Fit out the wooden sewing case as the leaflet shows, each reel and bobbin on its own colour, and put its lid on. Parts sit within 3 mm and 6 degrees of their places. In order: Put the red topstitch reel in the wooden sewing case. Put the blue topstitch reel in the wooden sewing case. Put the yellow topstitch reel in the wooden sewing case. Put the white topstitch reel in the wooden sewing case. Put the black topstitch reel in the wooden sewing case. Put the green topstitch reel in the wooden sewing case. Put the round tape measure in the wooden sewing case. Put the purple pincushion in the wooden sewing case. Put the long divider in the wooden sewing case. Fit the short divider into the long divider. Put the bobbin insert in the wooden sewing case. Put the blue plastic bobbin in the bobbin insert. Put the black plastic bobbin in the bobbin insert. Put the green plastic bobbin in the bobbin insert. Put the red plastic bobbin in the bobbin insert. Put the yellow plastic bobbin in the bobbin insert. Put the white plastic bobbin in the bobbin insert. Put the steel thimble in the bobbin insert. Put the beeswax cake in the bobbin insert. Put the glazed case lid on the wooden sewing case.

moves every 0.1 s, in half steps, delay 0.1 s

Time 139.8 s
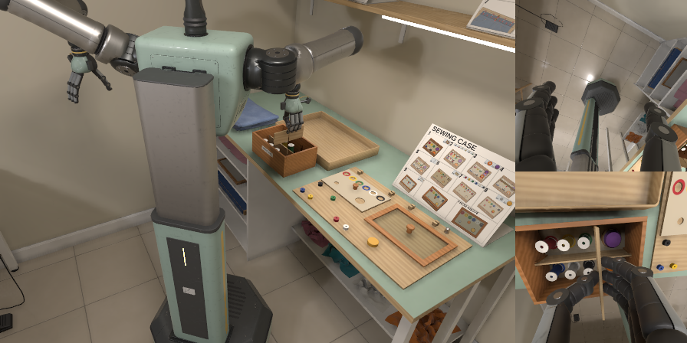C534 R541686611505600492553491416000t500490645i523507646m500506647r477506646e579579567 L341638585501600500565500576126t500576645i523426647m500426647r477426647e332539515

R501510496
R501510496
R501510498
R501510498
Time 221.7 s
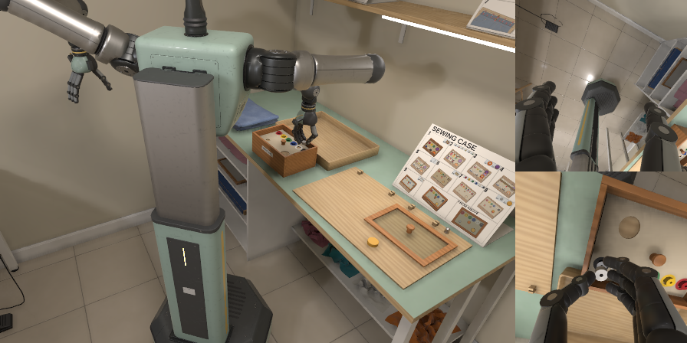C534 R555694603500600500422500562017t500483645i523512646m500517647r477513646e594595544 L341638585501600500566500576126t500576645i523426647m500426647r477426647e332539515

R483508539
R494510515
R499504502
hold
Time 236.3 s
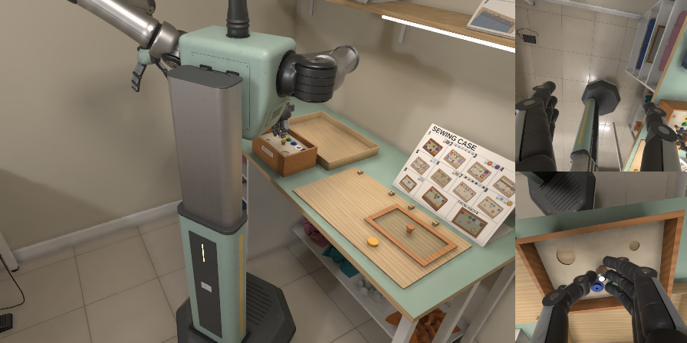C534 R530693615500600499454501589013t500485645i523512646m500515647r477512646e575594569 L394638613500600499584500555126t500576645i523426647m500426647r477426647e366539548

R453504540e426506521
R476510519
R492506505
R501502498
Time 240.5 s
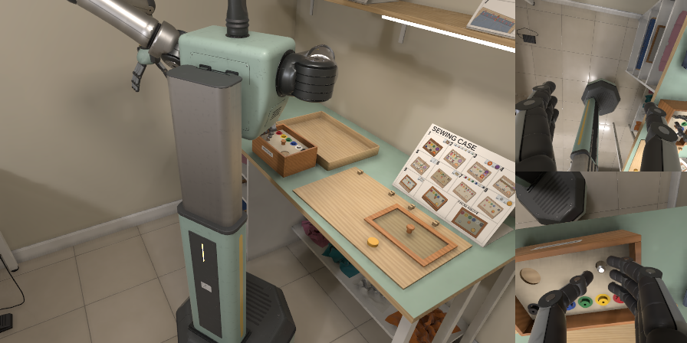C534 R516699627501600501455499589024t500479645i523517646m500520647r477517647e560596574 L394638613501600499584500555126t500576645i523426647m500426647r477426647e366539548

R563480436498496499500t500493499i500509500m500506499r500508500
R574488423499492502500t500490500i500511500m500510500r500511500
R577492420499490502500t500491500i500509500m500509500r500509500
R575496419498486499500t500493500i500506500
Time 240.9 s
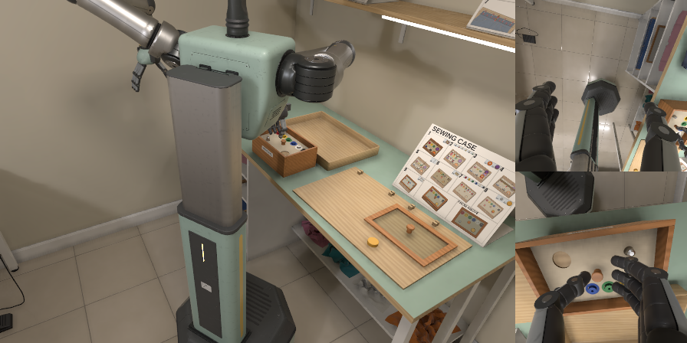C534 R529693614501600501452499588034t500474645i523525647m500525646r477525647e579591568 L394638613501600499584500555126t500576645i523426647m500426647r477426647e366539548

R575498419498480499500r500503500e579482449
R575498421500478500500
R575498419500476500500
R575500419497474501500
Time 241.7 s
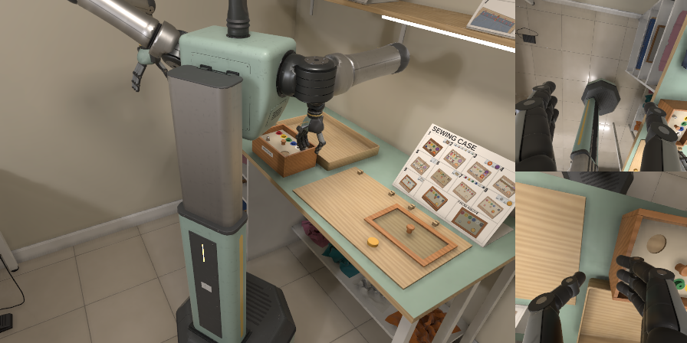C534 R560693582500600501428500569047t500467645i523531647m500531647r477531647e613585539 L394638613501600499584500555126t500576645i523426647m500426647r477426647e366539548

R572500416500474500500
R570500417498476499500
R568498415498476499500
R565500413500474500500
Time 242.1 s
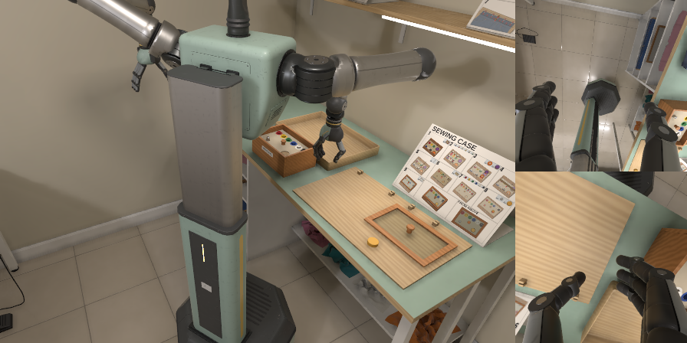C534 R578693563500600501414500552047t500467645i523531647m500531647r477531647e624583518 L394638613501600499584500555126t500576645i523426647m500426647r477426647e366539548

R562500410500474500500e522514374
R558498409500474500500
R557498406500474500500
R551498404501474498500e486520360 Le499500502
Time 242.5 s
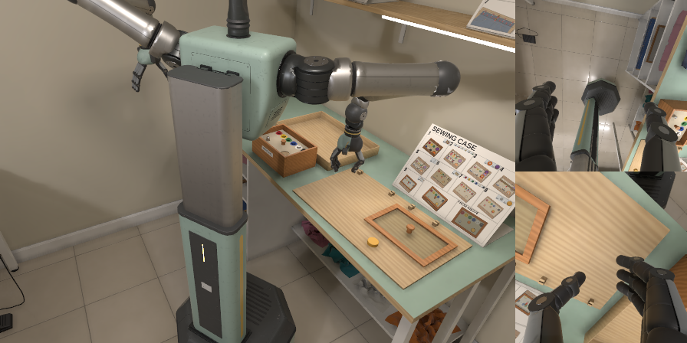C534 R591693546500600501407500537047t500467645i523531647m500531647r477531647e628585489 L394638613501600499584500555126t500576645i523426647m500426647r477426647e366539548

R546500402501474498500
R538500399498476499500
R528500397498476499500
R519500394501474498500
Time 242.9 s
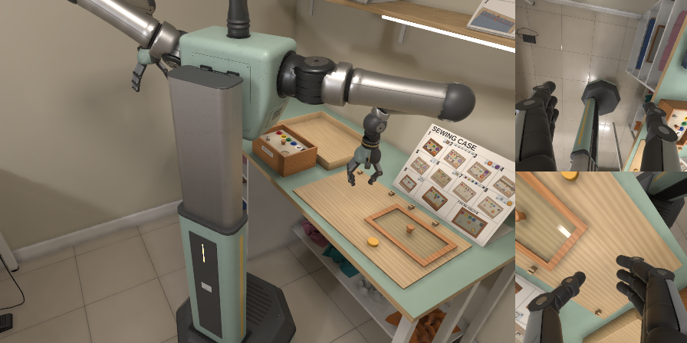C534 R603692522500600501401500516047t500467645i523531647m500531647r477531647e623589459 L394638613501600499584500555126t500576645i523426647m500426647r477426647e366539548

R510502393501474498500
R504508393500478500500
R503516396500482500500
R502530404499486497500
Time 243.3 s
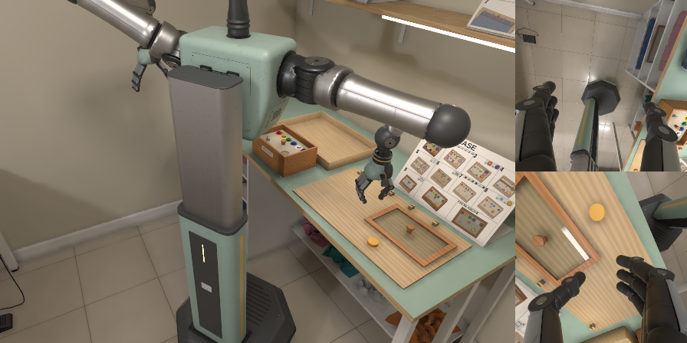C534 R606693501500600501400500499047t500467645i523531647m500531647r477531647e606591431 L394638613501600499584500555126t500576645i523426647m500426647r477426647e366539548

R499544416499490497500
R499558440500494500500
R501568458
R503560475e522490515
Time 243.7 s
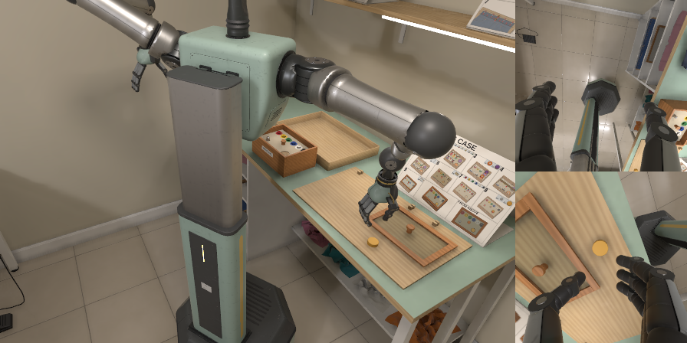C534 R606703480501600501401501489047t500467645i523531647m500531647r477531647e593590419 L394638612501600499584500555126t500576645i523426647m500426647r477426647e366539548

R502542490e533484525
R499520497
hold
hold
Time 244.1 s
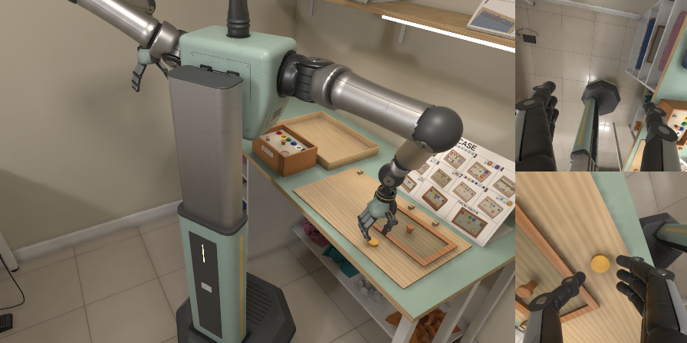C534 R606713477500600501401500489047t500467645i523531647m500531647r477531647e598588423 L394638613500600499584500555126t500576645i523426647m500426647r477426647e366539548

hold
hold
hold
R499500502
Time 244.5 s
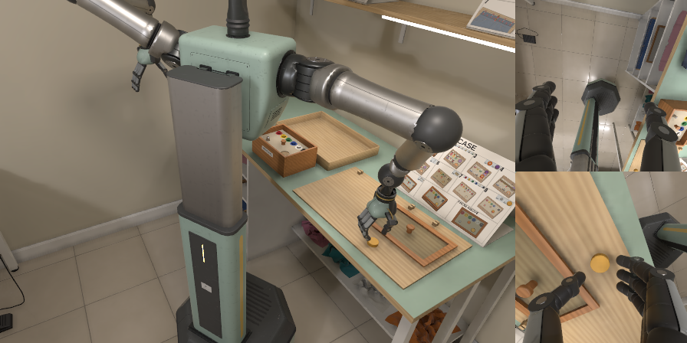C534 R606713477501600501401501489047t500467645i523531647m500531647r477531647e598588423 L394638613501600499584500555126t500576645i523426647m500426647r477426647e366539548

R499500504
R499500504
hold
hold
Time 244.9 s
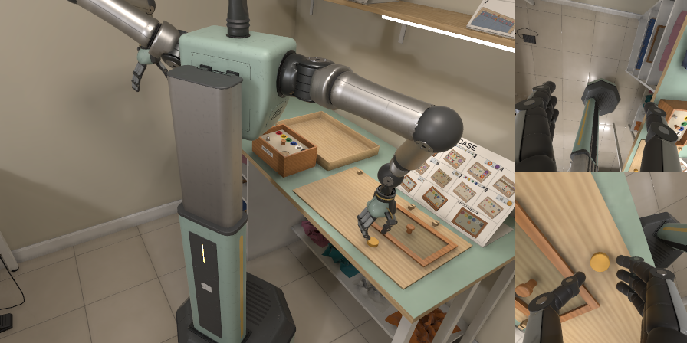C534 R606713477501600501401501489047t500467645i523531647m500531647r477531647e598588423 L394638613501600499584500555126t500576645i523426647m500426647r477426647e366539548

hold
R501512498e517494513
R501526496500498500500e532490529
R503534497e535496532
R503536499e537500538
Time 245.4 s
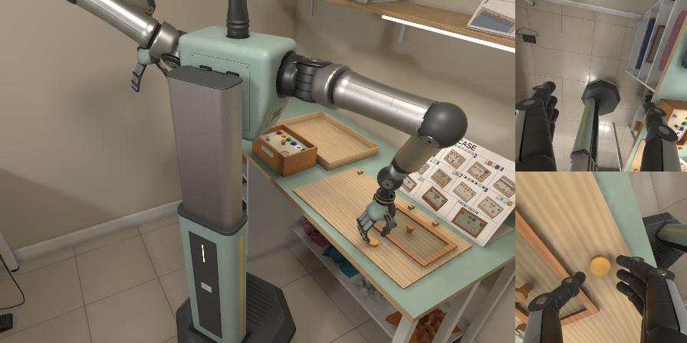C534 R606717477501600501401501488047t500467645i523531647m500531647r477531647e602587426 L394638613501600499584500555126t500576645i523426647m500426647r477426647e366539548

R500528500e529502532
R498518499e521500523
R499510497e508502512
Re502502505
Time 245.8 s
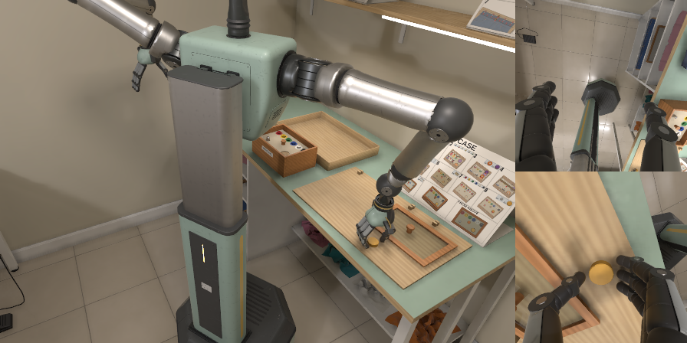C534 R607723477500600501401501488047t500467645i523531647m500531647r477531647e608587433 L394638613500600499584500555126t500576645i523426647m500426647r477426647e366539548

hold
Rt500502500i500498500m500498500r500498500
Rt500505500i500495500m500495500r500495500
hold
Rt500505500i500495500m500495500r500495500
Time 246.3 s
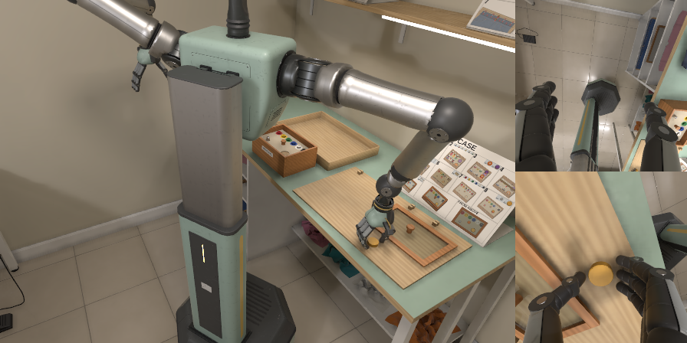C534 R607723477501600501401501488044t500468645i523529647m500530647r477529647e609587434 L394638613500600499584500555126t500576645i523426647m500426647r477426647e366539548

Rt500505500i500495500m500495500r500495500
Rt500505500m500495500
Ri500499500m500499500r500499500
Rt500503499m500499500
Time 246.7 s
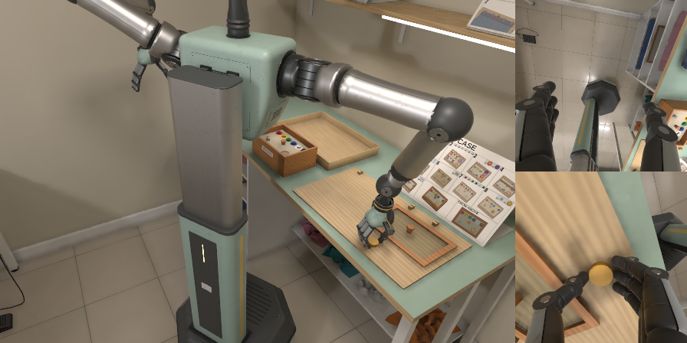C534 R607723477501600501401501488034t500473645i523523646m500525647r477523647e609587434 L394638613501600499584500555126t500576645i523426647m500426647r477426647e366539548

R498496499t500505499i500498500m500497499r500498500
R498478499t500504499m500496499
R499458502m500495499e482478478 Le500500500
R499432508500498500500
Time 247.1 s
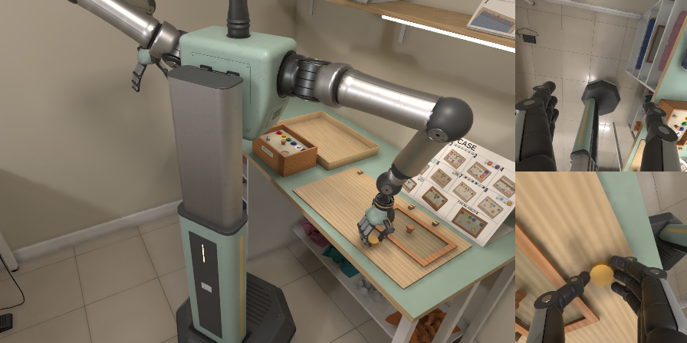C534 R606721477500600501401501488033t500475645i523522646m500526647r477522647e607587432 L394638613500600499584500555126t500576645i523426647m500426647r477426647e366539548

R498412516500494500500m500494499
R499410532498486499500
R498422546498480499500
R498440563500472500500
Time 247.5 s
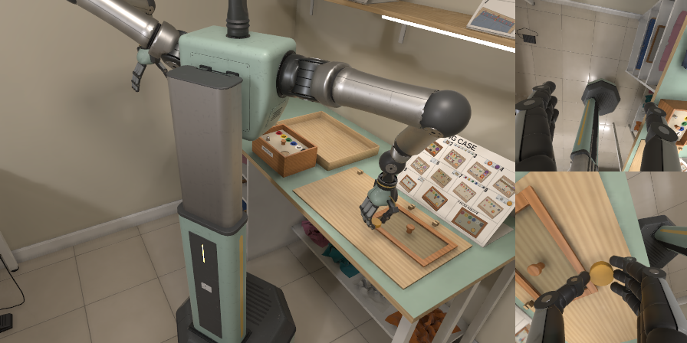C534 R606702482501600501402501481033t500475645i523521646m500525647r477521647e601580426 L394638612501600500584500555126t500576645i523426647m500426647r477426647e366539548

R498456578499466502500
R498476580499464502500
R496488578500464500500
R492496578500462500500
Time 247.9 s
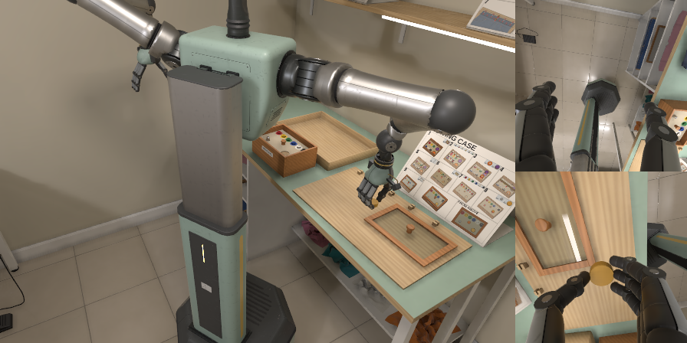C534 R606694496500600501408500460033t500475645i523521646m500525647r477521647e608583433 L394638613500600499584500555126t500576645i523426647m500426647r477426647e366539548

R486498576500462500500
R481500574500464500500
R475498572500462500500
R468500569500462500500
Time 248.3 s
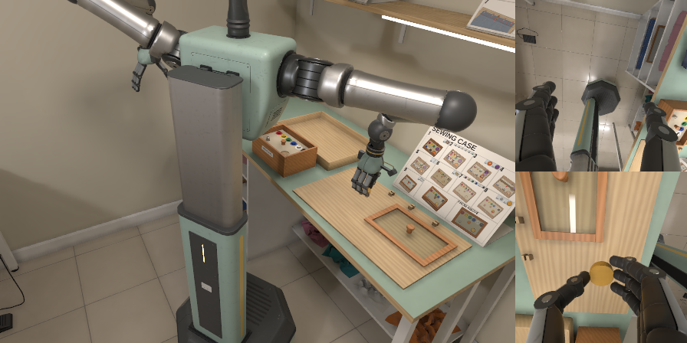C534 R602693515500600501425500434033t500475645i523521646m500525647r477521647e618589449 L394638613500600499584500555126t500576645i523426647m500426647r477426647e366539548

R464500568500464500500e532520591
R463498565501464498500
R462496567501462498500
R455500562500462500500
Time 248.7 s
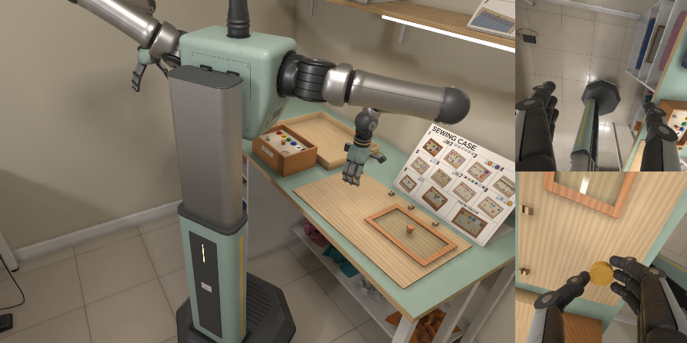C534 R595693530500600501447501415033t500475645i523521646m500525647r477521647e625594468 L394638613500600499584500555126t500576645i523426647m500426647r477426647e366539548

R454500560500464500500
R454498560500464500500e506504596
R451498561500462500500e500492607
R451500556500464500500e494490602
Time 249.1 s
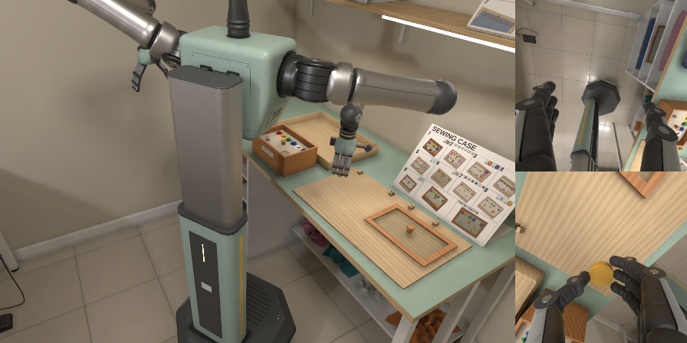C534 R586693543500600500470500405033t500475645i523521646m500525647r477521647e628597489 L394638613500600499584500555126t500576645i523426647m500426647r477426647e366539548

R448500557500464500500e489484603
R449498556502462501500e482478598
R449498556502462501500
R448498553500464500500
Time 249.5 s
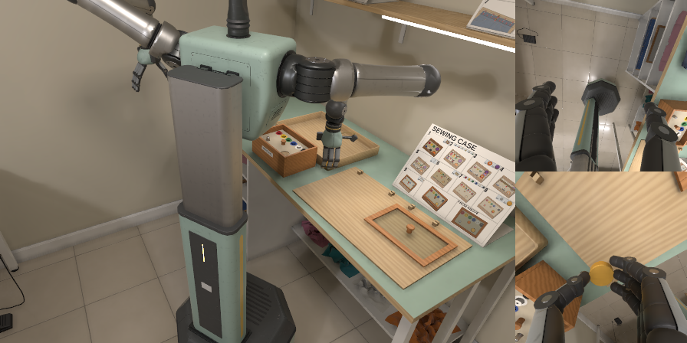C534 R574693557500600501501501400033t500475645i523521646m500525647r477521647e625593511 L394638613500600499584500555126t500576645i523426647m500426647r477426647e366539548

R446500552500462500500
R445498554502462501500e461496581
R445498554502464501500e456476584
R440498563500464500500e445478590
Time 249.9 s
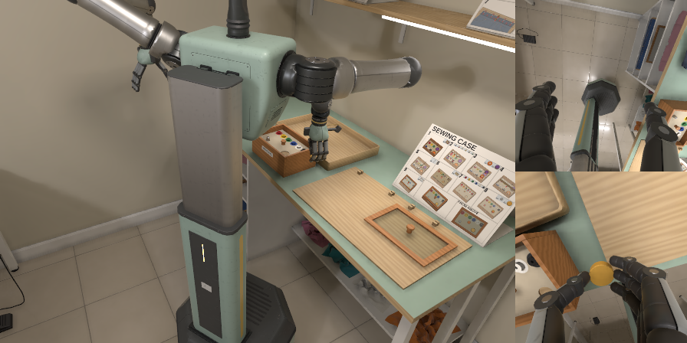C534 R562693570500600500529500404033t500475645i523521646m500525647r477521647e618593530 L394638613500600499584500555126t500576645i523426647m500426647r477426647e366539548

R435500570500466500500e438494586
R429500574502474501500e434500580
R430498572502482501500e429502574
R434498567500490500500
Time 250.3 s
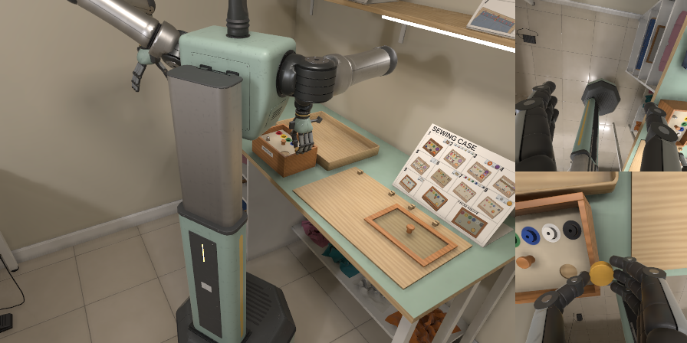C534 R547694586500600500550500413033t500475645i523521646m500525647r477521647e605590549 L394638613501600499584500555126t500576645i523426647m500426647r477426647e366539548

R443500560502496501500
R461508541
R480510520
R492508505
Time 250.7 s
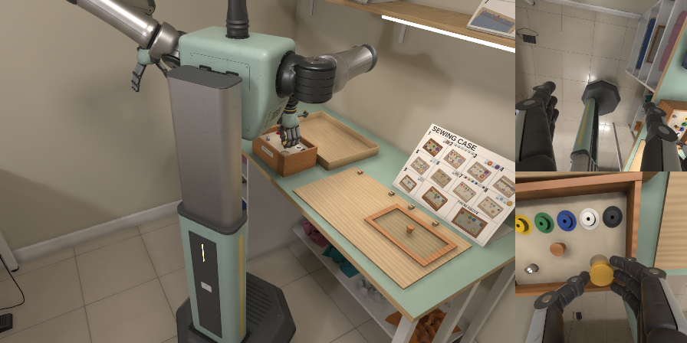C534 R536694597500600500553500415033t500475645i523521646m500525647r477521647e592592560 L394638613501600499584500555126t500576645i523426647m500426647r477426647e366539548

hold
hold
hold
hold
hold
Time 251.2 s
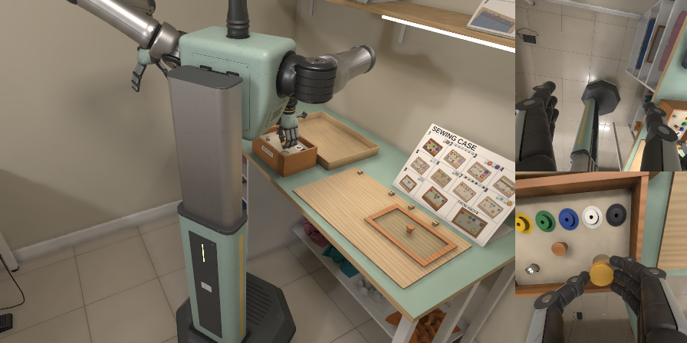C534 R535695598500600501553501415033t500475645i523521646m500525647r477521647e591593561 L394638613501600499584500555126t500576645i523426647m500426647r477426647e366540548

R501498496
R502496494
hold
R501498496
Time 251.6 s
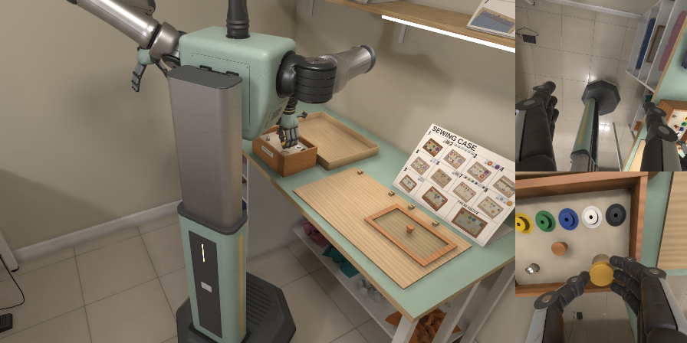C534 R535695598500600501553501415033t500475645i523521646m500525647r477521647e591593561 L394638613501600499584500555126t500576645i523426647m500426647r477426647e366540548

hold
hold
R501508498
R501518498
R499524497
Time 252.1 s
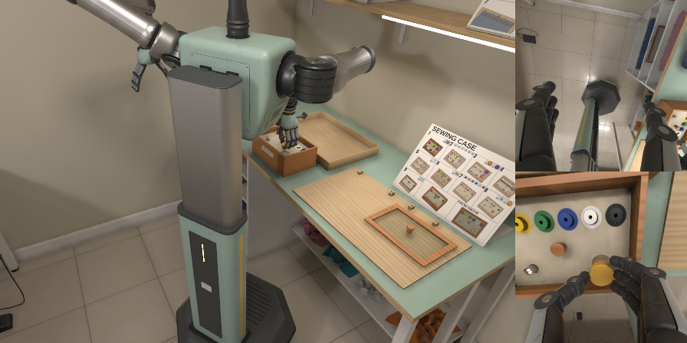C534 R535697598500600501553501415033t500475645i523521646m500525647r477521647e591593561 L394638613501600499584500555126t500576645i523426647m500426647r477426647e366540548

R499526497500500500500
R500524496
R501518496
R501512498
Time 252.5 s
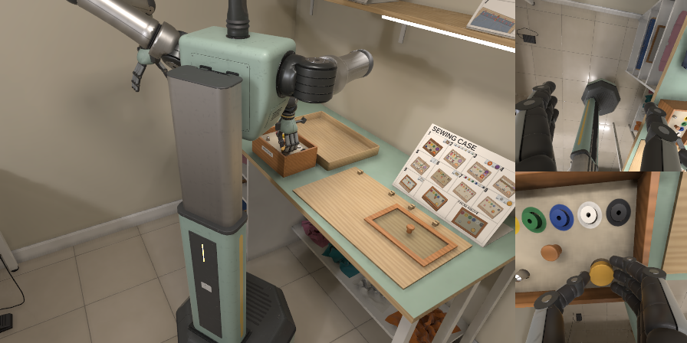C534 R535702598500600500553500415033t500475645i523521646m500525647r477521647e590597561 L394638613501600499584500555126t500576645i523426647m500426647r477426647e366540548

R501508498
R500504496
R498504495
hold
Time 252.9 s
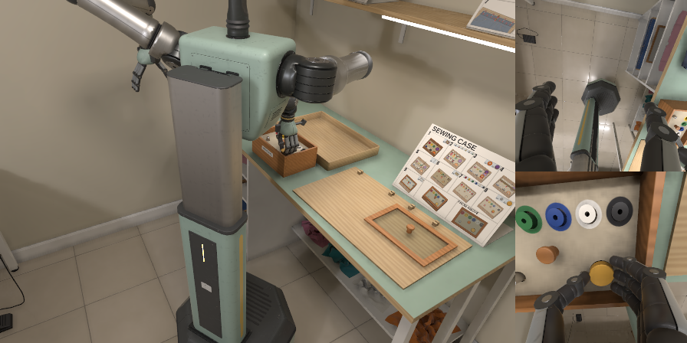C534 R535704597500600500553500415033t500475645i523521646m500525647r477521647e589598561 L394638613501600499584500555126t500576645i523426647m500426647r477426647e366540548

R499502497t500502500m500496499
R501502496t500501500m500498500
Rt500499500m500501500
Ri500501500r500501500
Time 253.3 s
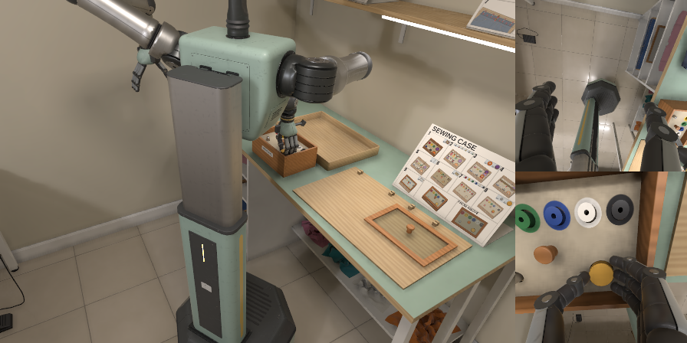C534 R535705597500600500553500415033t500474645i523521646m500525647r477521647e589599561 L394638613501600499584500555126t500576645i523426647m500426647r477426647e366540548

Rt500499500i500502500m500502500r500502500
R501500496t500499500m500502500
Rt500497500i500504500m500505500r500504500
Rt500495499i500506500m500507500r500507500
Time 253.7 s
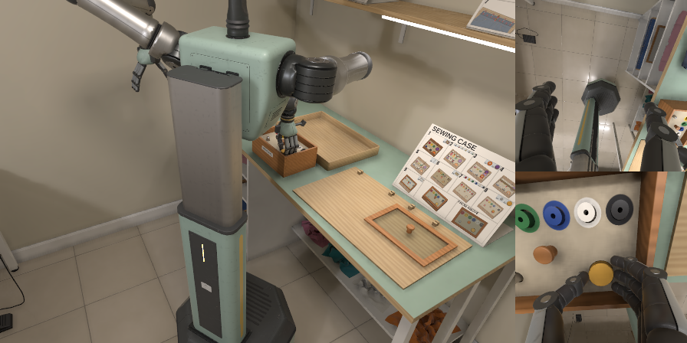C534 R535705597500600500553500415036t500473645i523523646m500526647r477522647e589599561 L394638613501600499584500555126t500576645i523426647m500426647r477426647e366540548

Rt500494499r500506500
Rt500496500i500504500m500505500
Rt500499500
Rt500501500
hold
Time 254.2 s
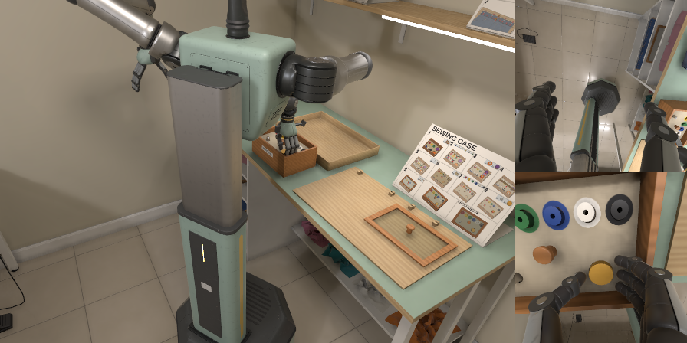C534 R535705597500600500553500415046t500469645i523529646m500532646r477529647e589599561 L394638613501600499584500555126t500576645i523426647m500426647r477426647e366540548

Rt500501500m500501500
hold
R501496496m500500501
R501478496
R503458497t500501500i500499500m500499500r500498500
R512450490t500503500i500498500m500495499
R527456478t500502500i500499500m500498499r500499500
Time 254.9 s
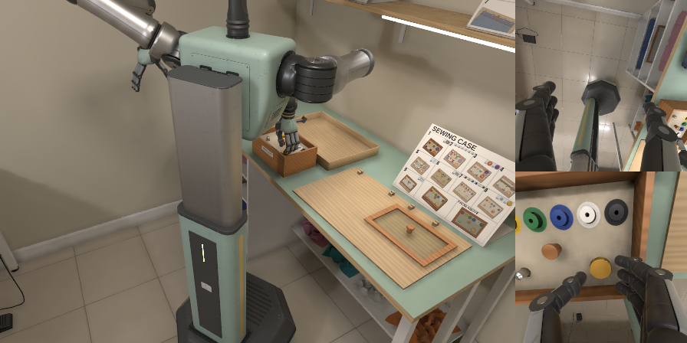C534 R535699597500600501553501415045t500469645i523528646m500532647r477528647e590596561 L394638613501600499584500555126t500576645i523426647m500426647r477426647e366540548

R553468462t500504500i500498500m500497500r500498500
R577478448498504499500t500501500i500499500m500498500r500499500
R589488440498506499500t500502500m500499500
R592494436498508499500t500500501m500498500
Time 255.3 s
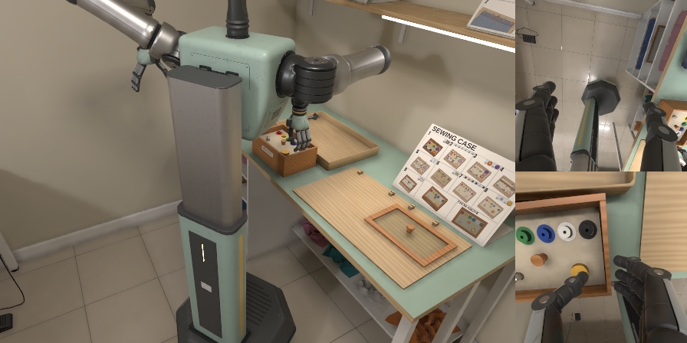C534 R548693588501600500551500414039t500472645i523527646m500528647r477526646e601591552 L394638613501600499584500555126t500576645i523426647m500426647r477426647e366540548

R590496438498512499500e564484421
R590498438496514499500e555482422
R590498438496514499500
R591498434496516499500t500500499
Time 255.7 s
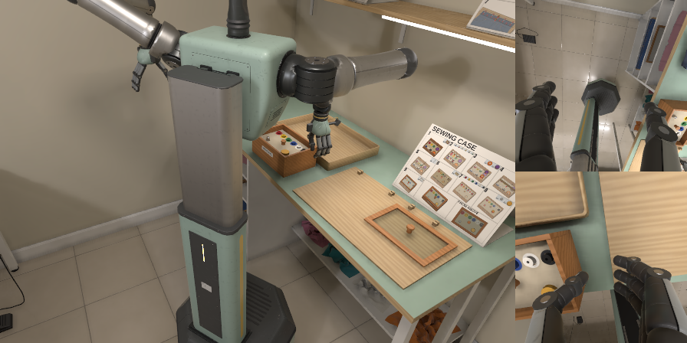C534 R566692576501600499544499410038t500472645i523527646m500527646r477526646e615588535 L394638613501600499584500555126t500576645i523426647m500426647r477426647e366539548

R586500430498516499500
R587500428498516499500
R583498429496516499500
R581498426496516499500
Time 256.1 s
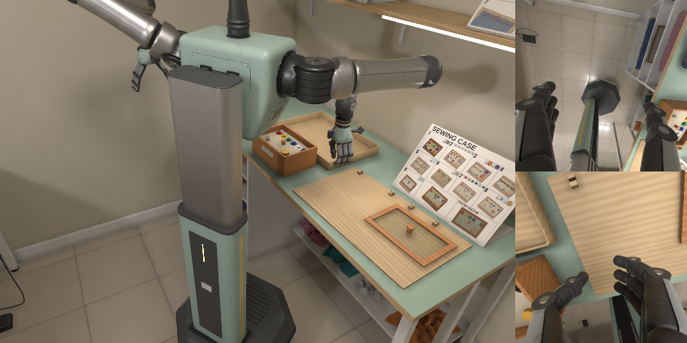C534 R588692560501600497532497405037t500472645i523527646m500527646r477526646e625587513 L394638613501600499584500555126t500576645i523426647m500426647r477426647e366539548

R578500423496516499500e516496401
R575500421496516499500e508496400
R574500417496516499500e502500398
R571498414496514499500e496500396
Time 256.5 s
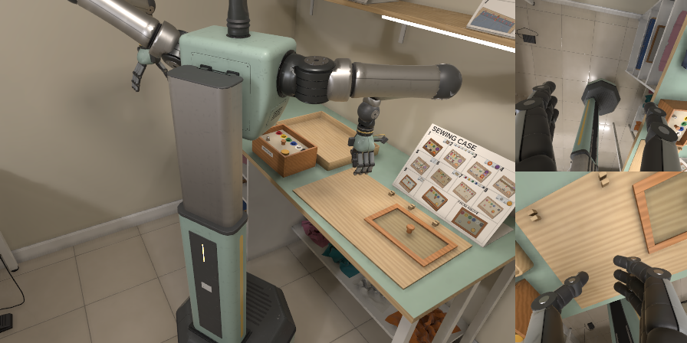C534 R605692543501600494520494402037t500472645i523527646m500527646r477526646e628586490 L394638613501600499584500555126t500576645i523426647m500426647r477426647e366539548

R567498412496514499500e488502401
R567500412499516497500
R564500409496516499500
R562500410496516499500
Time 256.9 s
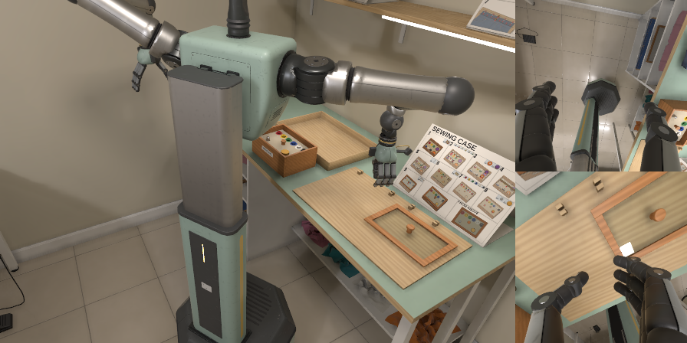C534 R618692526501600492510492401037t500472645i523527646m500527646r477526646e626587467 L394638613501600499584500555126t500576645i523426647m500426647r477426647e366539548

R562506410496516499500
R560512409498514499500
R558522415498510499500
R552534419498508499500
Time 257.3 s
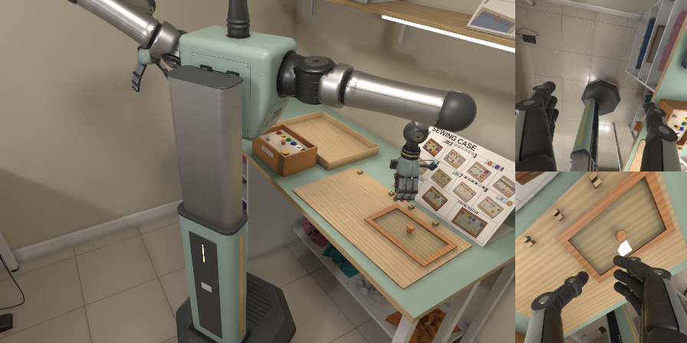C534 R634694504500600490497490401037t500472645i523527646m500527646r477526646e619590450 L394638613501600499584500555126t500576645i523426647m500426647r477426647e366539548

R542548435
R531558452499502497500
R519552473
R507540488
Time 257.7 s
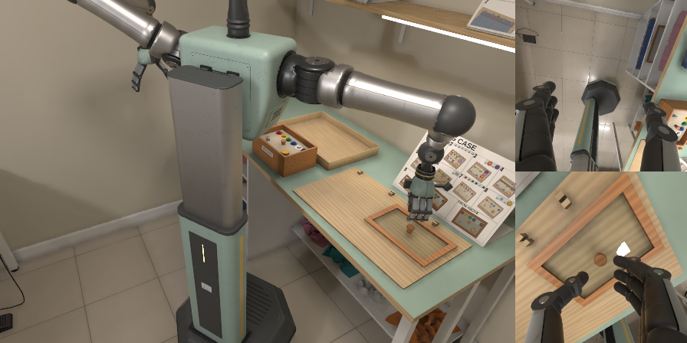C534 R642706491500599489494489401037t500472645i523527646m500527646r477526646e616590445 L394638613501600499584500555126t500576645i523426647m500426647r477426647e366539548

R499522497
hold
hold
hold
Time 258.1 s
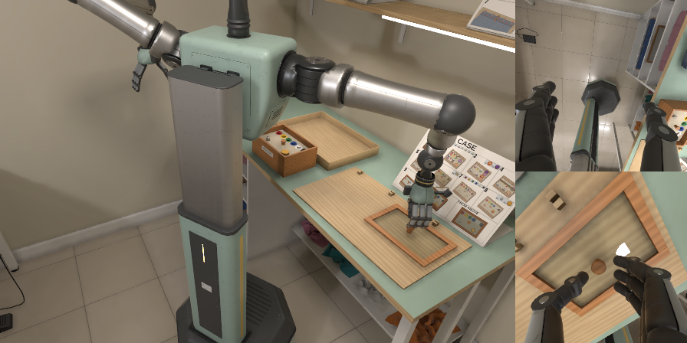C534 R643710490500599489495489401037t500472645i523527646m500527646r477526646e618591448 L394638613500600499584500555126t500576645i523426647m500426647r477426647e366539548

hold
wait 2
R497500501
hold
hold
